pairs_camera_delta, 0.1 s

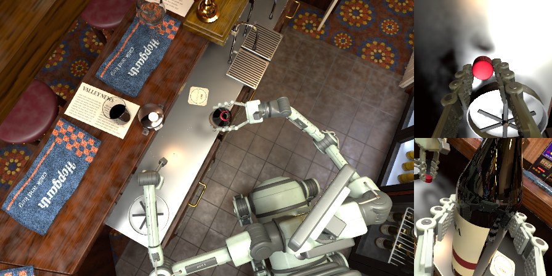R 46 -77 1108, -98 15 15, -16 -99 -3, 71. L -217 181 1206, -9 19 98, 94 33 2, 31. Camera 1273, -1 -24 -97

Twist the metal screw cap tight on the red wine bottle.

R: position x=+0 y=+0 z=-1 rotation rx=+0.2 ry=-0.1 rz=+0.0 grip=-9 | L: position x=+21 y=-16 z=-25 rotation rx=+2.4 ry=-2.9 rz=-7.6 grip=-31
